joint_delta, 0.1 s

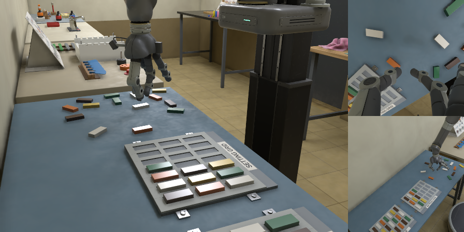R joints -8 38 -2 119 -3 27 136, 516 48 111, -1 0 -100, -77 -63 1, 21, tips 0 -23 176, 30 125 157, 0 21 178, -30 124 157. Torso joints 917. Base. Camera 900 965 419, -44 -82 -37, -88 47 0

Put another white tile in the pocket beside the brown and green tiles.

R550490488530515479507500t500500500i500500500m500499500r500500500 B500500500
